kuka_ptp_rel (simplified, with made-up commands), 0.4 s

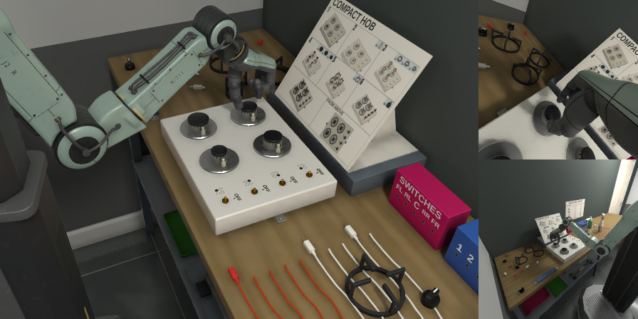R joints 65 14 106 7 -83 -8, 363 -496 917, 1 0 -100, 58 -81 1, 30, tips 20 22 148, 20 90 150, 8 52 89, -13 48 79. Torso joints 677. Base. Camera -621 -313 1559, 76 -12 -64, -15 -99 1

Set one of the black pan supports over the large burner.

PTP_REL {A1 -4.64, A2 4.00, A3 -1.75, A4 0.56, A5 -1.29, A6 -0.30}
GRIP(30.6)
SET_thumb({thumb_x 0.1, thumb_y -1.0, thumb_z 0.0})
SET_index({index_x 0.1, index_y 0.9, index_z 0.0})
